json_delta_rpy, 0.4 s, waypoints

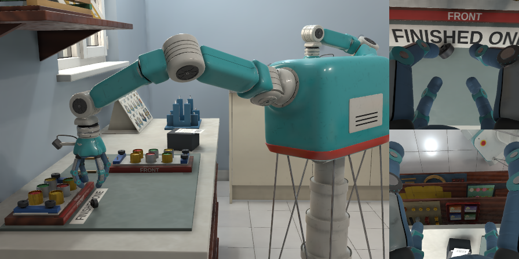R 281 -266 258, 0 0 -100, 0 100 0, 126, tips 0 -73 123, 72 0 123, 0 72 123, -72 0 123. L 249 748 82, 1 -1 -100, 100 9 1, 49, tips 0 32 123, 31 0 123, 0 -31 124, -31 0 123. Base. Camera -836 1260 457, 76 -62 -20, -63 -77 -2

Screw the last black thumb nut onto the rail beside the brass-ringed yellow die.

{"right": {"position": {"x": -0.2, "y": 0.2, "z": 0.1}}, "left": {"position": {"x": -12.2, "y": 8.1, "z": -16.3}, "rotation": {"roll": 0.0, "pitch": 0.0, "yaw": -5.5}, "grip": 0.28, "thumb": {"thumb_x": 0.0, "thumb_y": -10.0, "thumb_z": 0.0}, "index": {"index_x": -6.0, "index_y": 0.0, "index_z": 0.0}, "middle": {"middle_x": 0.0, "middle_y": 6.0, "middle_z": 0.0}, "ring": {"ring_x": 5.0, "ring_y": 0.0, "ring_z": 0.0}}}
